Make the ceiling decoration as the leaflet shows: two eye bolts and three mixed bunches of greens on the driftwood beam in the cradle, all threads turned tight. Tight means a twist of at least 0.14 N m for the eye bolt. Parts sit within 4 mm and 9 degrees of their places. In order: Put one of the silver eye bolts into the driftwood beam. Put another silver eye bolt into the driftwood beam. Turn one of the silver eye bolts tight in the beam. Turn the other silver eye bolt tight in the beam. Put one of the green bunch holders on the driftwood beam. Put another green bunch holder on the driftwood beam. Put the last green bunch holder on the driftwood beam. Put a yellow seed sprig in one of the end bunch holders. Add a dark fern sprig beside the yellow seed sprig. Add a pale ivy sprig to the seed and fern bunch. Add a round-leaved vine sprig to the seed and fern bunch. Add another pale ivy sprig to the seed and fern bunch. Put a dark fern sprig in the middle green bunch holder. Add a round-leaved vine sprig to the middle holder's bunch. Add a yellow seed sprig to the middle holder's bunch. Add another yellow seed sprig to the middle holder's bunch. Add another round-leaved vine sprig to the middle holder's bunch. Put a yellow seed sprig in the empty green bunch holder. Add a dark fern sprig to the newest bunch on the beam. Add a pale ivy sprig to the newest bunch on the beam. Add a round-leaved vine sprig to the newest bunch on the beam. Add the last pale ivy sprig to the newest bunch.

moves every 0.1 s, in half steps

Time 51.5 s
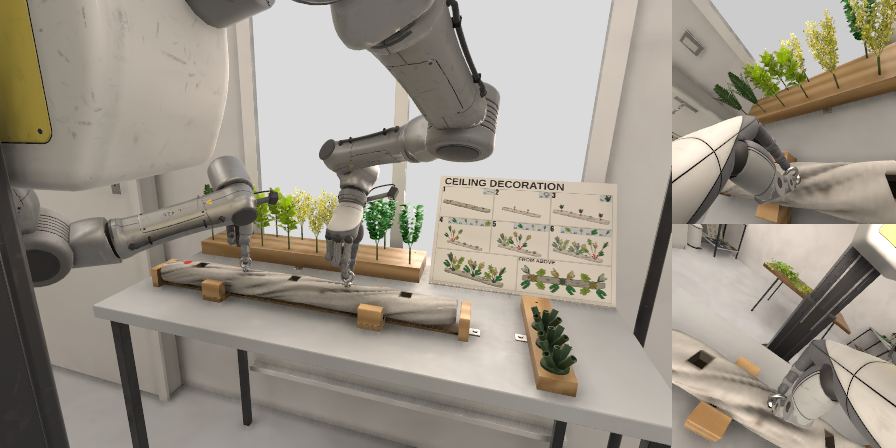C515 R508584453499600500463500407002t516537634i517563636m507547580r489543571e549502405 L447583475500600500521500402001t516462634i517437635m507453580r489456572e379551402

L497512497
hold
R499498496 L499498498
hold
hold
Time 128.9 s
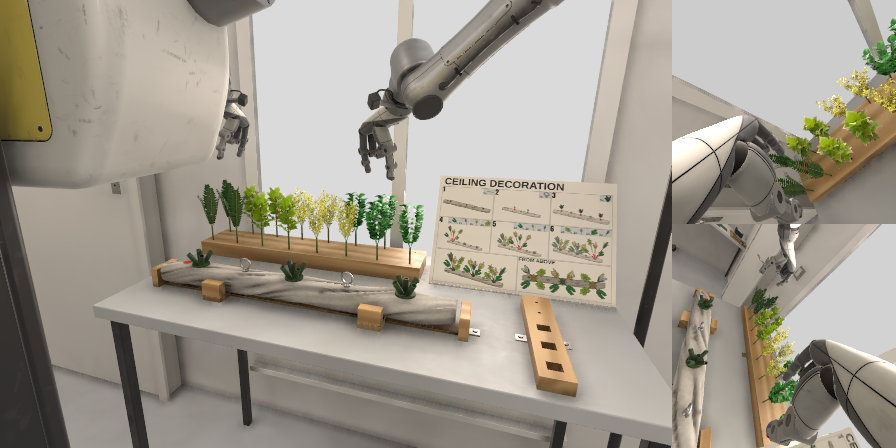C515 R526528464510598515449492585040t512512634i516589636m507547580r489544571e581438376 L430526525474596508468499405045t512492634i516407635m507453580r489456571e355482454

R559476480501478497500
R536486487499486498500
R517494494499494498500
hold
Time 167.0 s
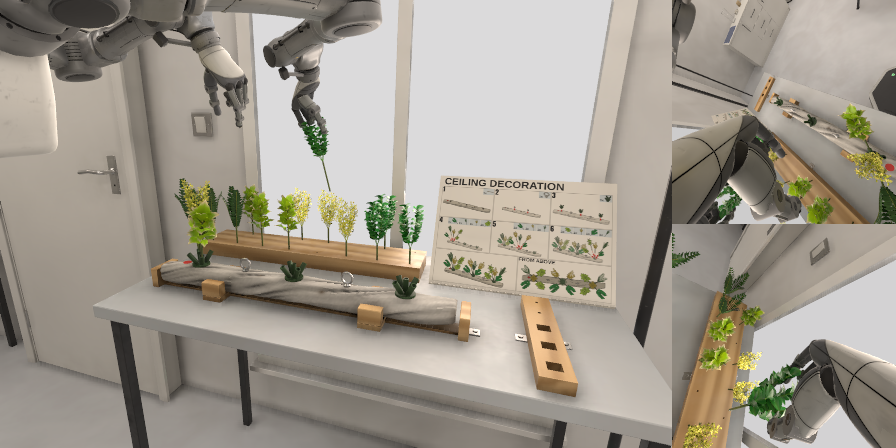C515 R486510533543590503446524581035t513515634i517584635m507548567r489546560e505452429 L436500496491590543418469548039t512487634i516412636m507453580r489456571e340466510

R414430479484444491500t499509499 L446490587500460489500
R412432478484446491500t499509499 L439496585500460487500
R409436477485446493500t499509499 L434502583500458487500
R409442475485446493500t499509499 L430508579500458489500
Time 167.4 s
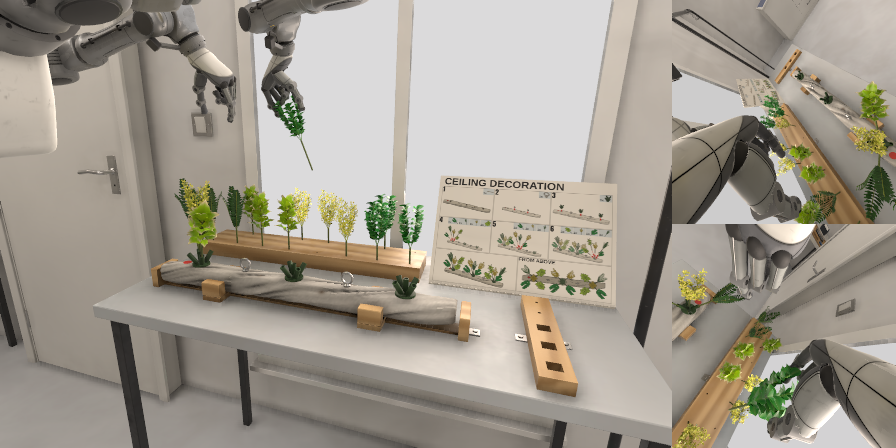C515 R468497529547588512422535551035t513516634i517584635m507548567r489546560e501442432 L424499514487591538405477521039t512487634i516412636m507453580r489456571e323468511

R408444473485446493500t499508499 L426512574500458489500
R409448470484446491500t499508499 L423516569499458490500
R406452467484444491500t499508499 L421520566498458488500
R405456463484444491500t499508499e447468537 L420522562500458487500
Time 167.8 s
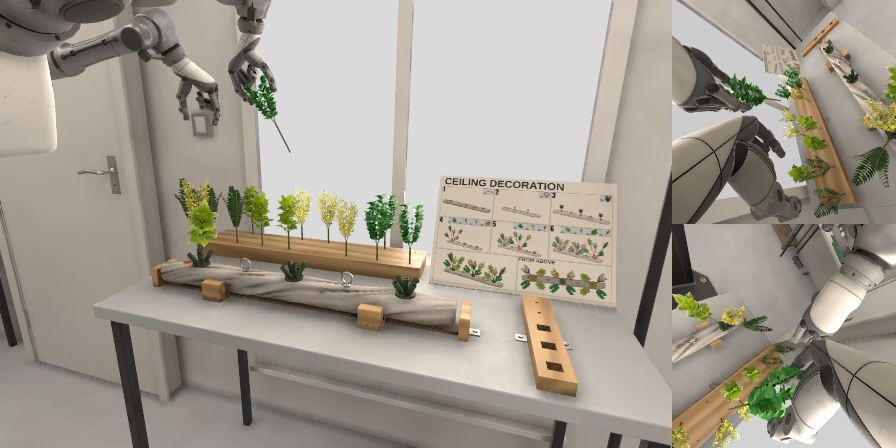C515 R450486524546586522411544513034t513516634i517584635m507548567r489546560e493436438 L408503529483593532401485491039t512487634i516412636m507453580r489456571e307473509

R404460462485446493500t498509499 L417526559500458489500
R403466458485446493500t498509499 L415530555500458489500
R402474456484444491500t498509499 L417532552500458489500
R403480453484444491500t498508499 L416534551499458490500
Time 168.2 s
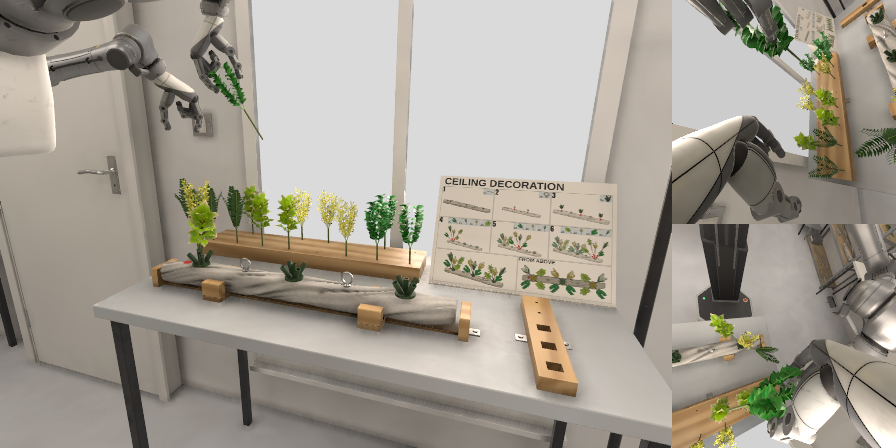C515 R429479516541586531417549474034t513516634i517584635m507548567r489546560e483430444 L390509541482595526408493462039t512487634i516412636m507453580r489456571e291478504

R406490448485446493500t498508499 L417532546499458490500
R409498447485446493500t498509499e442494533 L420532539501460491500
R413508444485448493500t498509499e439496532 L436528529502468493500
R414516441485450493500t498509499 L455518518501478496500
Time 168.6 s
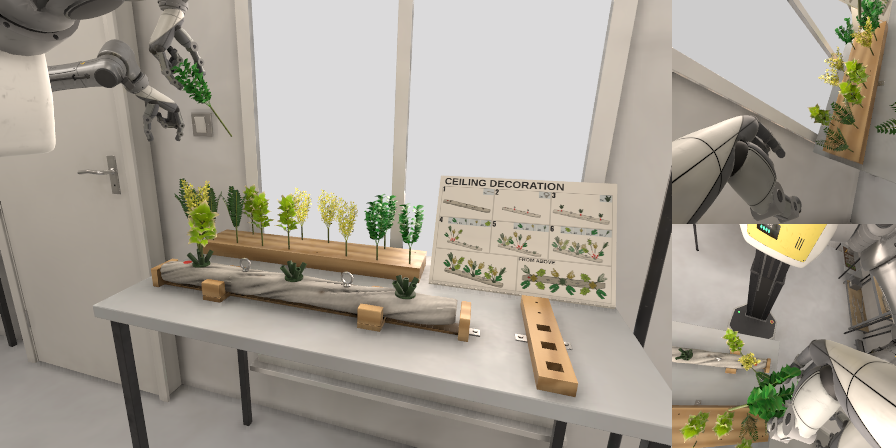C515 R410478506533587537438549439034t513516634i517584635m507548567r489546560e472428450 L373516550483596520422499437039t512487634i516412636m507453580r489456571e279483498

R419528439489460493500t498508499 L477510508499488498500
R426538439492472496500t498508499
R434548438495484498500t498509499
R440558438t498509499e471522519 L503496497
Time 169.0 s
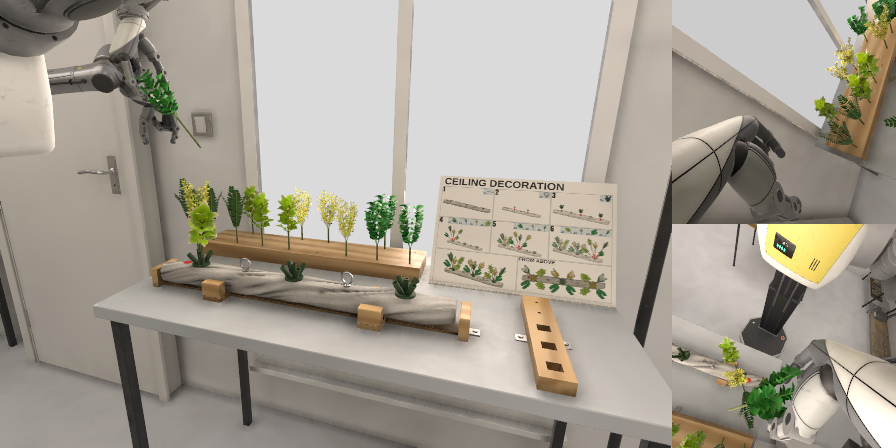C515 R393486494529588538455548424034t513516634i517584635m507548567r489546560e463431455 L370518552483597519425500433039t512487634i516412636m507453580r489456571e278484497

R447566440t498509499e476526517
R454572440t498509499e480532515
R461578444t498509499
R471584449t498509499
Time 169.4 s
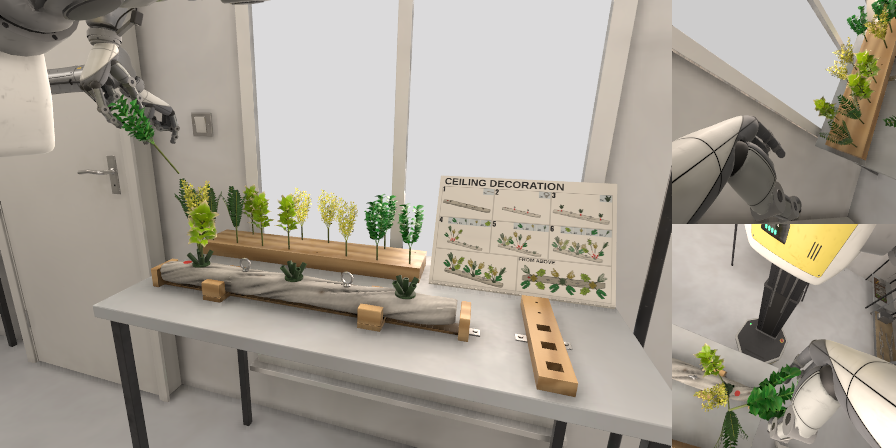C515 R384499484529588538456548424034t513516634i517584635m507548567r489546560e458437458 L370518552483597519425500433039t512487634i516412636m507453580r489456571e278484497

R481590452t498509499
R489594455t498509499
R499596460t498509499
R508598468t498509499
